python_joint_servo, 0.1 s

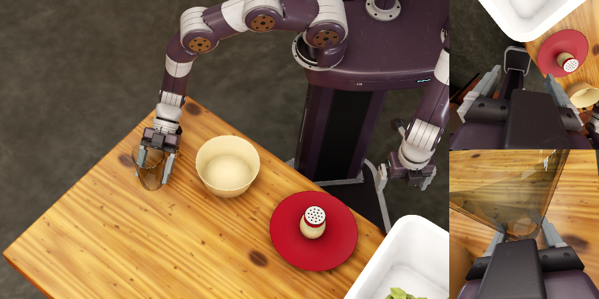R joints 93 70 36 65 -76 -56 10, 214 -630 27, 78 -32 -53, -38 -92 0, 66. L joints -33 39 1 103 0 38 33, 412 -43 240, 0 0 -100, 0 -100 0, 94. Torso joints 938. Camera 1206 -559 1777, -52 6 -85, 10 100 1
right.servo_j([1.629, 1.221, 0.628, 1.143, -1.329, -0.972, 0.171])
right.gripper.move(0.066)
left.servo_j([-0.577, 0.673, 0.012, 1.800, 0.001, 0.657, 0.577])
left.gripper.move(0.094)
torso.move(0.938)

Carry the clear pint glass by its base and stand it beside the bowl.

right.servo_j([1.627, 1.222, 0.628, 1.142, -1.329, -0.970, 0.172])
right.gripper.move(0.094)
